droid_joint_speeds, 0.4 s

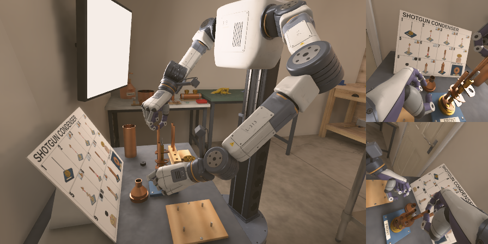R joints 37 4 -59 90 8 -74 41, 542 99 219, 7 2 -100, 93 37 7, 0, tips 18 35 106, 19 55 108, 6 44 63, -10 42 56, -22 41 51. L joints 55 42 -107 60 19 28 110, 569 197 96, -12 -76 -64, -99 15 0, 11, tips 18 -28 107, 18 -66 108, 6 -43 74, -10 -40 66, -21 -39 59. Torso joints 859. Base. Camera 815 694 464, -51 -80 -31, -85 53 3

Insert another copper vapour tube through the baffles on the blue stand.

[-0.01, 0.00, 0.00, -0.02, -0.01, 0.02, 0.00, 1.00, 0.000, 0.000, 0.000, 0.000, 0.000, 0.000, 0.000, 0.000, 0.000, 0.000, 0.000, 0.000, 0.000, 0.000, 0.000, 0.00, 0.00, 0.00, 0.00, 0.00, 0.00, 0.00, 0.88, 0.000, 0.000, 0.000, 0.000, 0.000, 0.000, 0.000, 0.000, 0.000, 0.000, 0.000, 0.000, 0.000, 0.000, 0.000, 0.000, 0.000, 0.000, 0.000]
